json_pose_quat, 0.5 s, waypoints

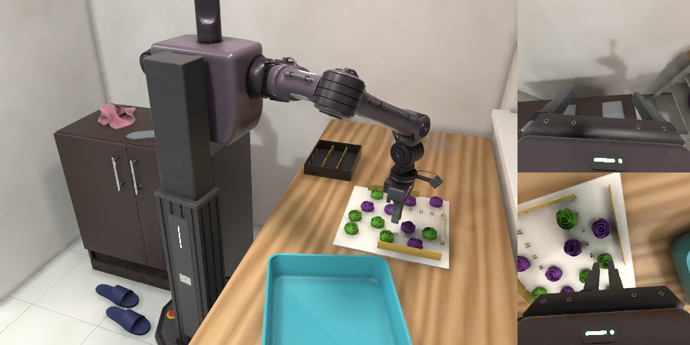R 117 -575 95, 0 0 -100, -100 -1 0, 15. L 571 345 234, 73 18 -66, 8 -98 -18, 110. Base. Camera -956 -776 809, 75 46 -48, 51 -86 -2
{"right": {"position": [0.117, -0.575, 0.095], "rotation": [0.001, -0.709, 0.705, 0.000], "gripper": 0.015}, "left": {"position": [0.571, 0.345, 0.234], "rotation": [0.098, -0.910, 0.001, -0.402], "gripper": 0.110}, "base": [0.000, 0.000, 0.000]}

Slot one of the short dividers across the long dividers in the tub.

{"right": {"position": [0.077, -0.618, 0.067], "rotation": [-0.002, -0.768, 0.640, -0.002]}, "left": {"position": [0.571, 0.345, 0.233], "rotation": [0.096, -0.912, 0.000, -0.400]}}
